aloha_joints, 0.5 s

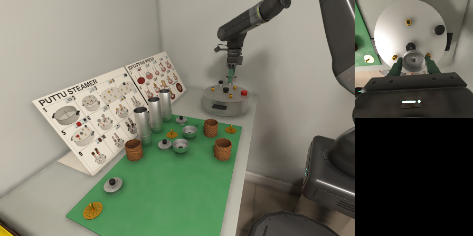R joints 23 46 67 0 67 -36, 575 -292 168, 0 0 -100, 23 -97 0, 59. Torso joints 457. Base. Camera 254 604 468, 53 -68 -50, -80 -59 -4
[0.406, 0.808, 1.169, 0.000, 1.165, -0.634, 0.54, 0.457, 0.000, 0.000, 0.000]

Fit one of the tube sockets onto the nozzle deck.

[0.496, 0.860, 1.078, -0.004, 1.202, -0.722, 0.45, 0.457, 0.000, 0.000, 0.000]
